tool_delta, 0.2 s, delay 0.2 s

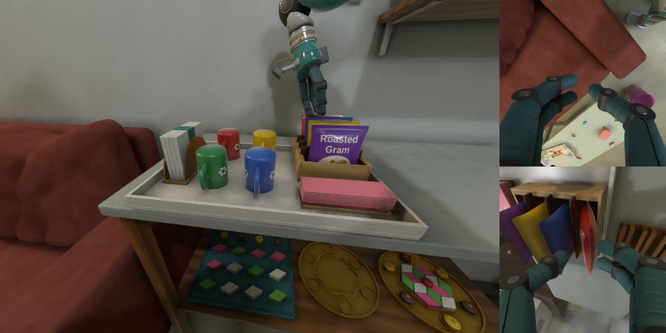R 165 70 420, 27 90 -35, 11 33 94, 34, tips 0 -26 145, 12 25 146, -12 25 147. L -480 -13 88, -1 100 1, 53 1 -85, 13, tips 0 16 146, 12 -14 147, -12 -14 147. Base. Head -18 28. Camera 193, 0 47 88, 100 0 0

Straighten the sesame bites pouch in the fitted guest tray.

R507509522500500498501t500500500i500500500m500500500 L500500500500500500501t500500500i500500500m500500500
